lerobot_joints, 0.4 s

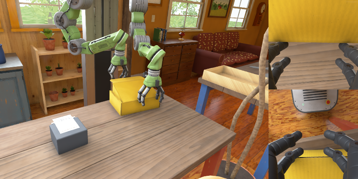R joints -40 -42 58 98 113 159 65, 267 -30 119, -7 0 -100, 6 100 0, 39, tips 18 -27 146, 18 28 147, -18 28 146, -18 -28 146. L joints -20 9 48 40 41 -120 -33, 546 32 78, 0 0 -100, 6 100 0, 92, tips 18 55 147, 18 -54 147, -18 -54 147, -18 54 147. Torso joints 752. Base. Camera 1243 -519 538, -77 49 -41, 51 86 7
{"right_j1.pos": -39.6, "right_j2.pos": -41.8, "right_j3.pos": 57.9, "right_j4.pos": 97.6, "right_j5.pos": 113.3, "right_j6.pos": 158.7, "right_j7.pos": 64.7, "right_grip.pos": 31, "right_thumb_x.pos": 18.1, "right_thumb_y.pos": -27.5, "right_thumb_z.pos": 146.3, "right_index_x.pos": 18.4, "right_index_y.pos": 27.6, "right_index_z.pos": 146.6, "right_middle_x.pos": -18.4, "right_middle_y.pos": 28.0, "right_middle_z.pos": 146.2, "right_ring_x.pos": -18.4, "right_ring_y.pos": -27.8, "right_ring_z.pos": 146.4, "left_j1.pos": -19.6, "left_j2.pos": 8.9, "left_j3.pos": 47.8, "left_j4.pos": 40.2, "left_j5.pos": 40.7, "left_j6.pos": -119.7, "left_j7.pos": -33.1, "left_grip.pos": 73, "left_thumb_x.pos": 18.0, "left_thumb_y.pos": 54.5, "left_thumb_z.pos": 147.0, "left_index_x.pos": 18.4, "left_index_y.pos": -53.8, "left_index_z.pos": 146.7, "left_middle_x.pos": -18.4, "left_middle_y.pos": -53.7, "left_middle_z.pos": 146.9, "left_ring_x.pos": -18.4, "left_ring_y.pos": 53.7, "left_ring_z.pos": 146.9, "t1.pos": 751.6, "forward.pos": 0.0, "left.pos": 0.0, "turn_left.pos": 0.0}

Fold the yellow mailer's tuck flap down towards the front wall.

{"right_j1.pos": -37.3, "right_j2.pos": -38.3, "right_j3.pos": 55.9, "right_j4.pos": 96.5, "right_j5.pos": 114.2, "right_j6.pos": 156.4, "right_j7.pos": 64.0, "right_grip.pos": 31, "right_thumb_x.pos": 18.1, "right_thumb_y.pos": -27.6, "right_thumb_z.pos": 146.3, "right_index_x.pos": 18.4, "right_index_y.pos": 28.2, "right_index_z.pos": 146.6, "right_middle_x.pos": -18.4, "right_middle_y.pos": 28.0, "right_middle_z.pos": 147.2, "right_ring_x.pos": -18.4, "right_ring_y.pos": -27.3, "right_ring_z.pos": 146.9, "left_j1.pos": -19.5, "left_j2.pos": 9.0, "left_j3.pos": 47.7, "left_j4.pos": 40.1, "left_j5.pos": 40.7, "left_j6.pos": -119.7, "left_j7.pos": -33.2, "left_grip.pos": 73, "left_thumb_x.pos": 17.9, "left_thumb_y.pos": 54.5, "left_thumb_z.pos": 147.1, "left_index_x.pos": 18.4, "left_index_y.pos": -53.9, "left_index_z.pos": 146.8, "left_middle_x.pos": -18.4, "left_middle_y.pos": -54.1, "left_middle_z.pos": 146.9, "left_ring_x.pos": -18.4, "left_ring_y.pos": 54.0, "left_ring_z.pos": 146.8, "t1.pos": 751.6, "forward.pos": -0.1, "left.pos": 0.1, "turn_left.pos": 0.0}
